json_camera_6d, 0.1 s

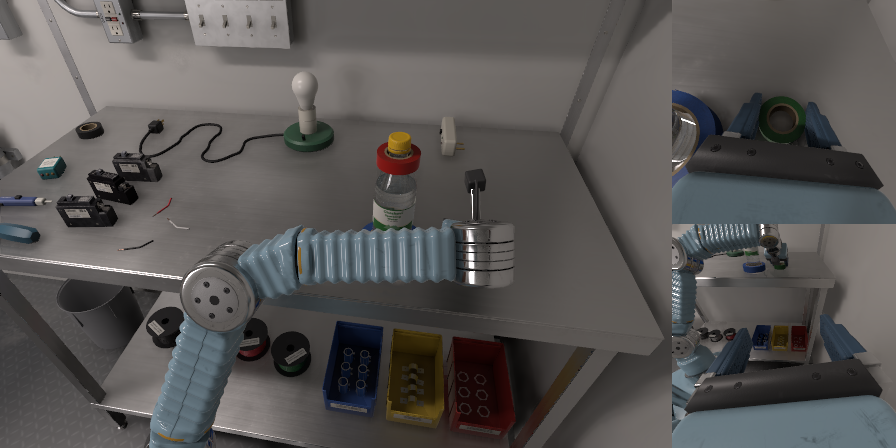R 173 362 202, 12 -48 87, 98 -9 -19, 94. L 227 17 675, 26 -7 96, 95 17 -24, 59. Camera 1382, -3 -76 -65
{"right": {"position": [0.173, 0.362, 0.202], "rotation": [-0.170, -0.873, -0.456, 0.978, -0.091, -0.190], "gripper": 0.094}, "left": {"position": [0.227, 0.017, 0.675], "rotation": [0.149, -0.982, -0.113, 0.955, 0.173, -0.242], "gripper": 0.059}}

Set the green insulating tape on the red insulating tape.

{"right": {"position": [0.173, 0.362, 0.202], "rotation": [-0.171, -0.873, -0.456, 0.977, -0.092, -0.191], "gripper": 0.094}, "left": {"position": [0.224, 0.006, 0.661], "rotation": [0.169, -0.979, -0.116, 0.947, 0.194, -0.258], "gripper": 0.049}}
